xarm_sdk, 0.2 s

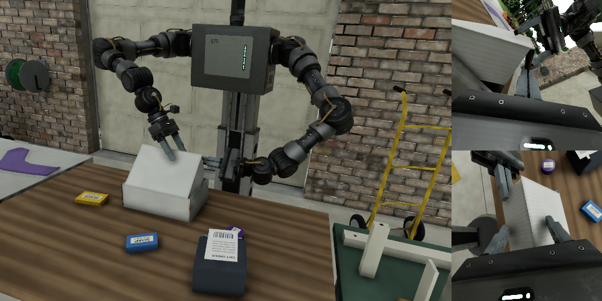R 523 -6 176, 3 58 -81, 99 8 9, 76. L 485 74 155, 9 -100 0, -69 -7 72, 2. Base. Camera 1299 457 531, -88 -33 -35, -37 93 7
right.set_servo_cartesian([522.7, -6.3, 175.8, 173.7, -35.0, 98.2])
right.set_gripper_position(588)
left.set_servo_cartesian([484.6, 74.2, 155.4, 90.4, -43.6, 4.9])
left.set_gripper_position(13)
base.move(0.0, 0.0, 0.0)

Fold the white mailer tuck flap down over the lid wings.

right.set_servo_cartesian([522.1, -6.6, 175.1, 174.0, -35.0, 98.1])
right.set_gripper_position(586)
left.set_servo_cartesian([484.0, 73.7, 157.2, 90.0, -44.0, 5.0])
left.set_gripper_position(0)
base.move(0.1, 0.0, 0.0)
